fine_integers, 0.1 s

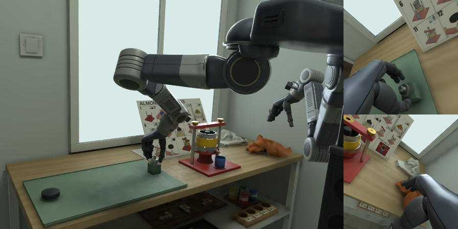R 415 -347 222, 0 0 -100, 100 1 0, 96, tips 15 -12 123, 21 106 124, 4 106 125, -13 107 122, -28 104 102. L 551 210 75, 0 0 -100, -94 -34 0, 44, tips 15 -17 124, 24 -76 125, 6 -77 125, -10 -40 66, -21 -39 60. Base. Camera -409 696 452, 85 -49 -18, -49 -87 6
41532,-34710,22188,-22102,-22284,12,9600,1495,-1203,12307,2111,10564,12424,395,10633,12533,-1255,10668,12163,-2815,10435,10223,55054,20974,7504,25716,-17977,17,4425,1534,-1726,12417,2354,-7634,12528,643,-7668,12472,-965,-4018,6593,-2142,-3873,5971,0,0,0

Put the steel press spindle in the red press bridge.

41529,-34708,22233,-22100,-22285,-3,9600,1492,-1200,12307,2113,10562,12425,393,10631,12533,-1256,10666,12164,-2816,10434,10224,55069,20949,6709,25726,-17985,47,4442,1517,-1721,12417,2351,-7640,12525,608,-7696,12472,-973,-4040,6525,-2102,-3924,5935,-14,2,3
